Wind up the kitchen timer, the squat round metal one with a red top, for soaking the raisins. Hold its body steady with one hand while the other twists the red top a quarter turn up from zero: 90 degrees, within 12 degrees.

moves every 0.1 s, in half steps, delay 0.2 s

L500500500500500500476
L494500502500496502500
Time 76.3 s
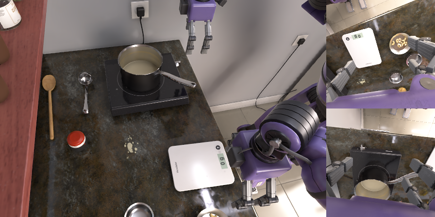C555 R540627413500600500512500401128e577581487 L562637292500600500512500401128e626583238

L486500505502490504500
L467500512504480506500
L447500521503468510500
L428502528505456514500
L412504533509446519500
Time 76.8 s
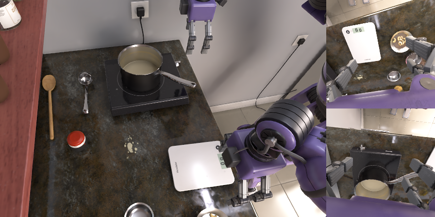C555 R541627413500600500512500401128e577581487 L557637294496600501524502403114e624585239

L404506536513442519500
L401506538517440519500
L399508538519440519500
L399512538519440519500
L399512538521440517500
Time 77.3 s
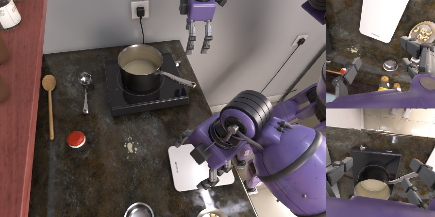C555 R540627413500600500512500401128e577581487 L532638303479598506568519429104e610595247

L401514538525442518500
L402514536527442518500
L404516536529442518500
L404518536533444516500e469538548
L406522534535444516500
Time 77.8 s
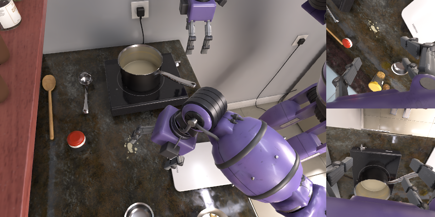C555 R540627413500600500512500401128e577581487 L505642313461591510589541481104e597607259

L408522532537446516500
L410526534539446514500
L412528533541446515500
L416530531543448515500
L422532527547450515500
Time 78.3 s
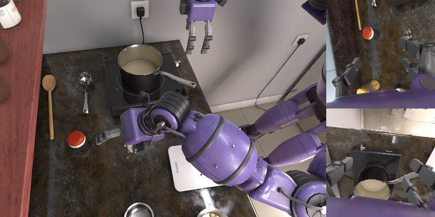C555 R540627413500600500512500401128e577581487 L479648322443581515578547542104e588618275

L428534526549450513500e497558582
L441534520547456511500e502564592
L455534515541464511500e509558589
L469528508530472508500e510540569
L484520503520482505500e509524545
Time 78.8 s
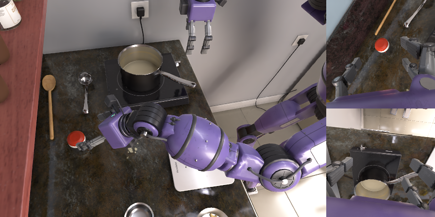C555 R540628413500600500512500401128e577581487 L460657329428567519545524586104e585632296

L494510500510490505500e507514524
Le505508508
hold
L500502500500500500500
hold
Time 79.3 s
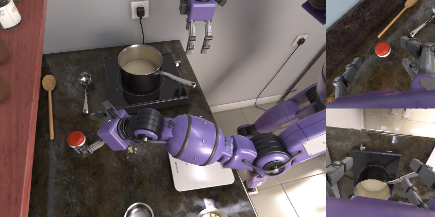C555 R540627413500600500512500401128e577580487 L457660330423562519534514593104e586637307

L498504500502500500500
L494510502504498498500e497502516
L486520503506494498500e492502532
L479534509508492498500e489496543
L471540508510490497500e483488551
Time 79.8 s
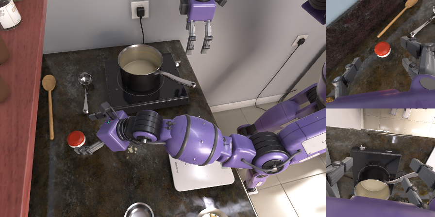C555 R541627413500600500512500401128e577581487 L456662330424562519533511594104e586638308

L467544510512490497500e475478555
L465546512510492497500e469466542
L463538512506494498500
L472530506502496500500
L482518505502496500500
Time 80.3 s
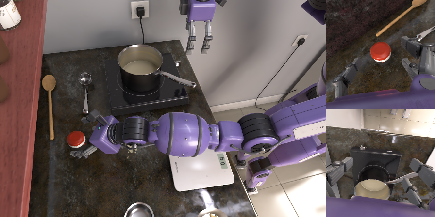C555 R540627413500600500512500401128e577581487 L447673333424562520526501597104e580633320

L490508501
hold
L500502498
hold
R500500500500500500465 L500500500500500500460
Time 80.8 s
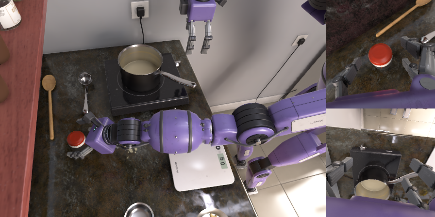C555 R540627413500600500512500401128e577581487 L444677334423561519524500597104e574624323

L500500500500500500460
L500500500500500500460
hold
L500500500500500500460
L500500500500500500470
hold
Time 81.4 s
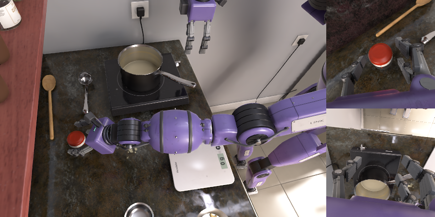C555 R540627413500600500512500401092e577581487 L444677334423561519524500597073e574624323

hold
hold
R496498494 L502494498500500500495
R491494485500502500500 L504486498
R480486469500504500500 L516472495500504500500
R469480450498506500500e459500455 L537462490500508500500
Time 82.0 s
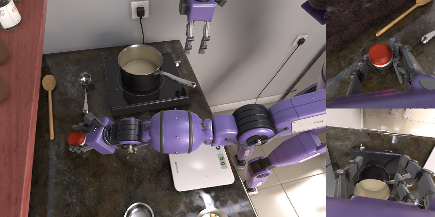C555 R540627412500600500512500401093e577581487 L444676333424562519524500597056e575625323

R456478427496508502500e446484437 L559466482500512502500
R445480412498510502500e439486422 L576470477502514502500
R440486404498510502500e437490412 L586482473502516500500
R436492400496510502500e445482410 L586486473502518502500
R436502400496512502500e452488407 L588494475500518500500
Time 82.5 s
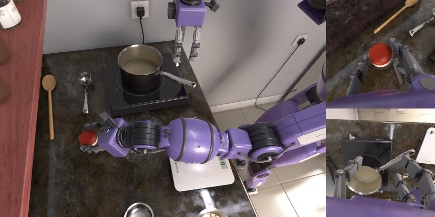C555 R529622394500600498505498400093e565580472 L459668330426562525532500595056e586640317

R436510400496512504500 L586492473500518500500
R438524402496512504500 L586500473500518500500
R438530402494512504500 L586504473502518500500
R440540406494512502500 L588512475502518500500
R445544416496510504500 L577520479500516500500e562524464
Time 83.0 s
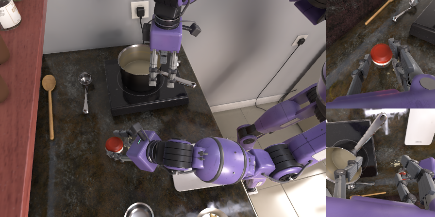C555 R512625367499600495494495400093e552578446 L482667323430561537547500588051e604653308

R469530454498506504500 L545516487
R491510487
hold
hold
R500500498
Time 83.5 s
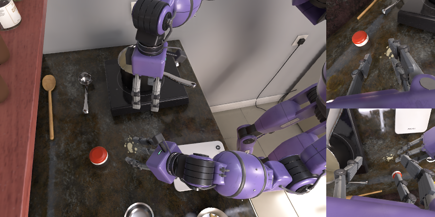C555 R503632353498600493488493401093e549581427 L495669319433561543554500584052e616658301

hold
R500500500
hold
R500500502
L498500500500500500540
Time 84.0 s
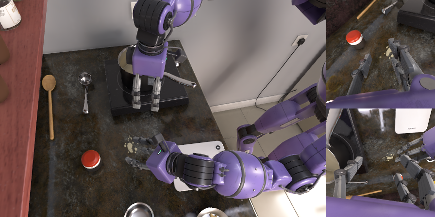C555 R503632353498600493488493401093e549581428 L495670320434561543554500584052e616658301

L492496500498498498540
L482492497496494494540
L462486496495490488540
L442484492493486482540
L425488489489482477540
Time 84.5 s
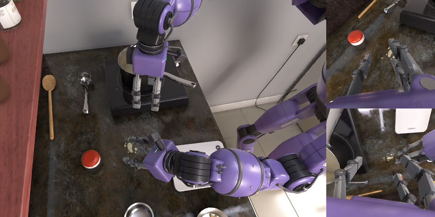C555 R503632353498600493488493401093e549581428 L492669319435564540552500586053e613657302

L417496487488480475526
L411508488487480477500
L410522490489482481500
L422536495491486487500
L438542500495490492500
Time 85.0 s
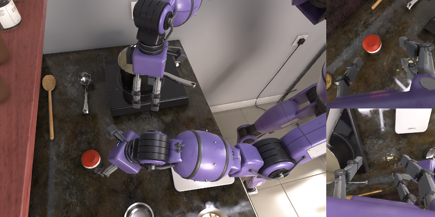C555 R503632353497600493488493401093e549581428 L470668316445580523537498593100e589640305

L462538504496494496500
L478526503
L490518501
L494508502
hold
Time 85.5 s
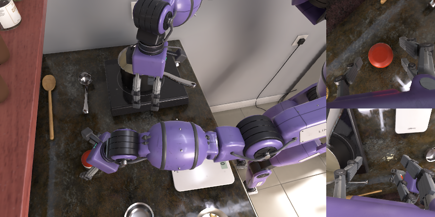C555 R503632353498600493488493401093e549581428 L458677316449584517531500595100e574622312

L500502502
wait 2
L500500500500500500460
L500500500500500500460
L500500500500500500460
hold
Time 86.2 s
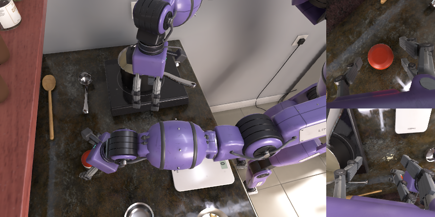C555 R503632353498600493488493401093e549581428 L458678316448584517531500595100e574622312

L500500500500500500460
L500500500500500500469
hold
hold
hold
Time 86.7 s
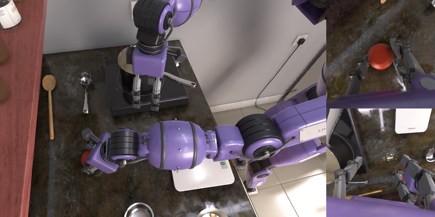C555 R503632353498600493488493401093e549581428 L458678316448584517531500595060e574622312

hold
hold
L500500500500500500492
hold
hold
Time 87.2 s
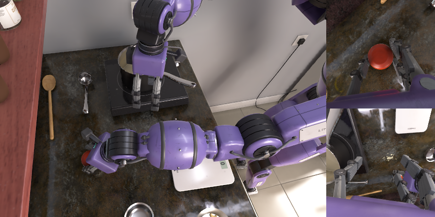C555 R503632353498600493488493401093e549581428 L458678316448584517531500595056e574622312

R498500500500508500500 L504492500
R498502498500516498500 L510484501500504500500
R496504496498530498500 L528474502500510500500
R496504494498544498500 L548470501500516500500e540552470
R494506494498554496500 L568476502500524500500e550560463
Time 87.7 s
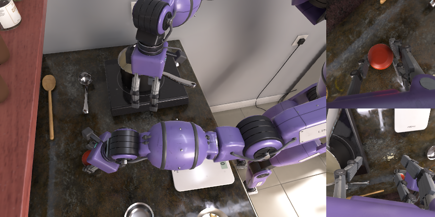C555 R503632353498600493482493402093e549582428 L459677316449584517532500595056e575623312

R493506492496562496500 L578484503502530500500e554556465
R490506493496564496500 L582490503502530500500e554550469
R492508494496564496500 L582496503500530500500e552544469
R492508494496566496500 L584502505500530500500
R492508494496566496500 L584508505502530498500
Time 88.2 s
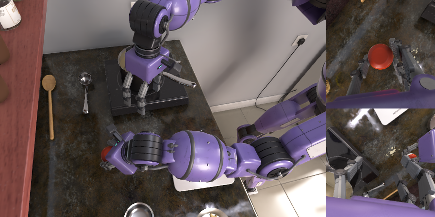C555 R501633351498600492435492424093e549583426 L477671317453584528551500586056e588638303

R492508494496564494500 L578514505502528498500
R492508494496562494500 L568520502500524500500
R492506494498558496500 L548524501500516500500
R494504494498550496500 L528522502500508498500
R494502496498536498500 L512516503500504498500
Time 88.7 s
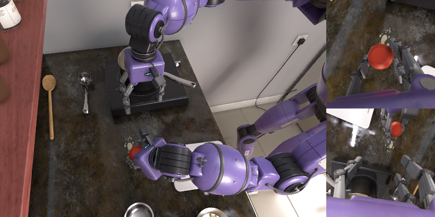C555 R499636349497600491403495476093e549585423 L498674319461584539571501570056e602649297

R496502498498522500500 L504508500
L500502500
hold
R500500500500500500500 L500500500
hold
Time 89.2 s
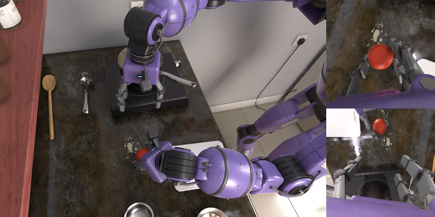C555 R497636348496599490400497505093e549585422 L502678319464584540574500567056e605650297

L500502500500500500537
hold
L500500500
hold
hold
hold
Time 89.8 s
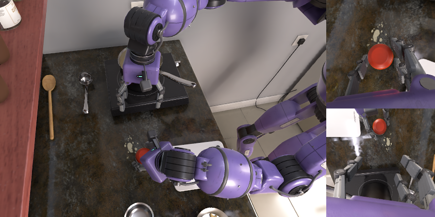C555 R497636348496599490400497505093e549585422 L502678319464584540574500567071e605650297

hold
hold
L500498500
L502496498
L502492496502502502500
R500504494500502500500 L506484492506504504500
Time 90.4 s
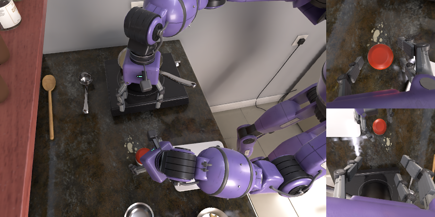C555 R497636348496599490400497505093e549585422 L502678319464584540574500567093e605650297

R503512484500506498500 L511474487509506509500
R506524468500512498500 L520458473515512515500
R507532452500516498500 L526446464523516519500
R508542442500520498500 L527442456526518526500
R508550438498522500500 L527448454528518528500
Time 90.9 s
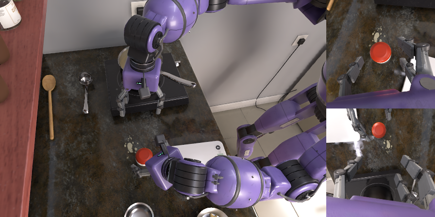C555 R498640343497599490401498512093e549587418 L505670315459576550579501562093e608651294

R508558440498522500500 L525454453528518530500
R507560444498520500500 L521460455528516532500
R507564450500518500500 L519468457526514530500
R507568456500516498500 L516474465522510527500
R504570466498512500500 L511482477515506519500
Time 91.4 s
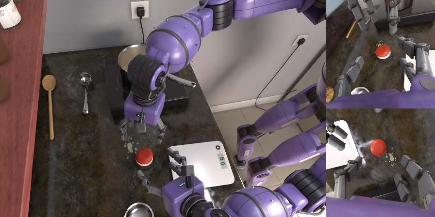C555 R501655327497599490405500531093e552593403 L512657302452548573586510550093e616653288

R503568478498508500500 L507492486509504511500
R501554490 L502496494
R500534496
R500518498500500502500
R500510500
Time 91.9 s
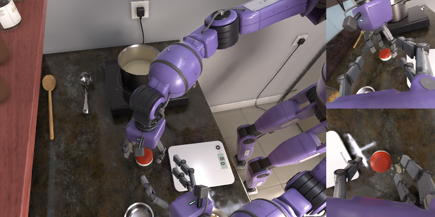C555 R502672321497599490408502539093e557600391 L514654297450534580587516547093e617653287

L500500500
hold
hold
R500500500500500500460
R500500500500500500460
R500500500500500500460
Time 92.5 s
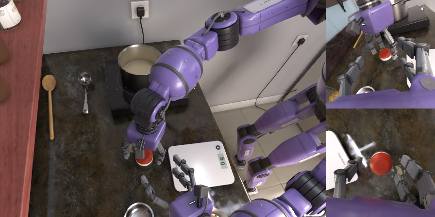C555 R502674321497599490408501539093e557601391 L514654298450534580587516547093e617653287

hold
R500500500500500500466
hold
hold
hold
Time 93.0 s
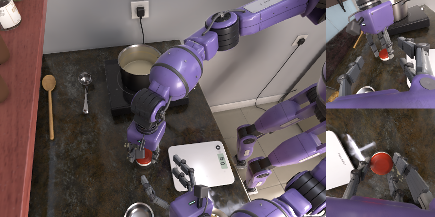C555 R502674321497599490408501539054e557601391 L514654298450534580587516547093e617653287

R500500500500500500494
hold
R500494500
R500482500
R498460502496496498500
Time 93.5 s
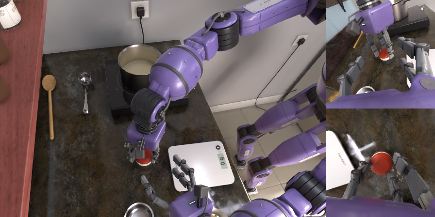C555 R502674321497599490408501539053e557601391 L514654297450534580587516547093e617653287

R498434502492492496500
R498420504486488493500 L498502506
R498420504483482491500 L491506513
R498432506477478489500 L482512531
R498444506475476490500 L471520548
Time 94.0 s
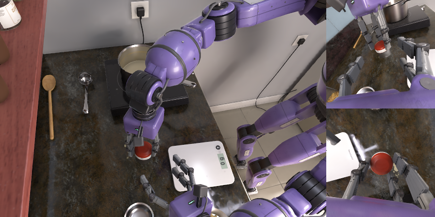C555 R501659321501598483405507532053e554596396 L514654298450534580587516547093e617653287

R496460506477478491500 L464524560
R498474506478480493500 L462524564
R500484502484486495500 L469522550
R500492502490492497500 L480516535
R498494500494496498500 L491508517
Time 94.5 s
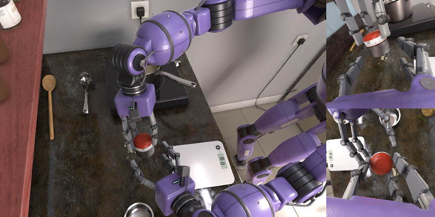C555 R500647323515592464402520509053e552593403 L505660312451534580587516547093e613654294

L498502508
R500498500
hold
hold
hold
L500500500500500500460
